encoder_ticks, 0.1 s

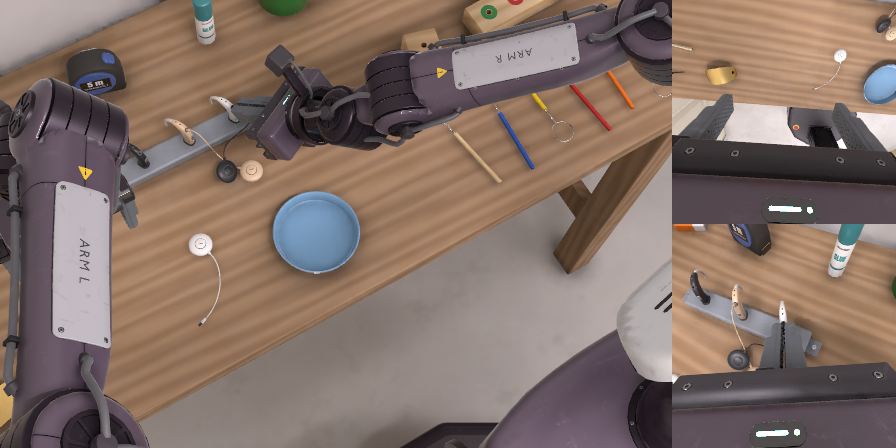R joints 89 11 -118 78 -23 -24 -57, 654 70 61, 65 35 -68, 47 -88 0, 3. L joints -37 139 33 92 -72 36 128, 515 335 253, 0 0 -100, 0 -100 0, 110. Torso joints 707. Camera 59 342 1336, 29 -21 -93, -50 -86 4
3064,2175,702,2931,1781,1770,1400,3,1621,3634,2426,3097,1230,2461,3506,110,707

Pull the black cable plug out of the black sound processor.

3062,2173,701,2928,1783,1771,1399,0,1621,3634,2426,3097,1230,2461,3506,110,707
